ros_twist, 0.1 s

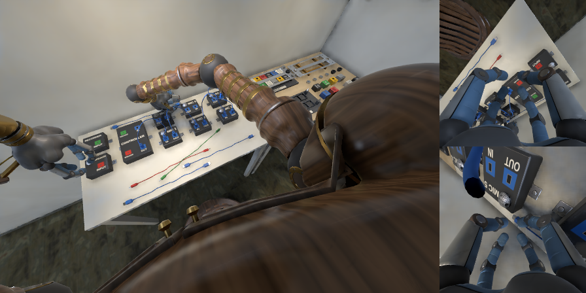R 856 -87 57, 35 -58 -74, 47 79 -39, 35, tips 0 -27 179, 27 0 179, 0 27 179, -27 0 179. L 499 332 260, -1 0 -100, 0 100 0, 36, tips 0 28 179, 28 0 179, 0 -28 179, -28 0 179. Base. Camera 95 -26 759, 42 -22 -88, -46 -89 0

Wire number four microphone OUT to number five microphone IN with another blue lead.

right_twist: {linear: {x: 0.037, y: -0.049, z: -0.079}, angular: {x: 0.08, y: 0.05, z: -0.20}}
right_gripper: {position: 0.035}
right_thumb: {thumb_x: 0.000, thumb_y: 0.000, thumb_z: 0.000}
right_index: {index_x: 0.000, index_y: 0.000, index_z: 0.000}
right_middle: {middle_x: 0.000, middle_y: 0.000, middle_z: 0.000}
right_ring: {ring_x: 0.000, ring_y: 0.000, ring_z: 0.000}
left_twist: {linear: {x: 0.000, y: 0.000, z: 0.000}, angular: {x: 0.00, y: 0.00, z: 0.00}}
left_gripper: {position: 0.037}
left_thumb: {thumb_x: 0.000, thumb_y: 0.000, thumb_z: 0.000}
left_index: {index_x: 0.000, index_y: 0.000, index_z: 0.000}
left_middle: {middle_x: 0.000, middle_y: 0.000, middle_z: 0.000}
left_ring: {ring_x: 0.000, ring_y: 0.000, ring_z: 0.000}
cmd_vel: {linear: {x: 0.000, y: 0.000}, angular: {z: 0.00}}
